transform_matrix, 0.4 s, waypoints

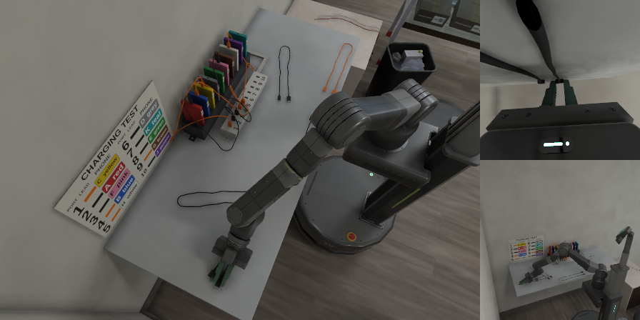R 382 728 16, 2 87 -50, -100 2 0, 15. Base. Camera 289 785 991, 20 -41 -89, -90 -44 0
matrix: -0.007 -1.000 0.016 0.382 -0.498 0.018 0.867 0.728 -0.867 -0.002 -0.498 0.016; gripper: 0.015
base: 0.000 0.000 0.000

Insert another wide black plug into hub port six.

matrix: 0.058 -0.995 -0.086 0.388 -0.542 -0.104 0.834 0.696 -0.838 -0.002 -0.545 0.072; gripper: 0.000
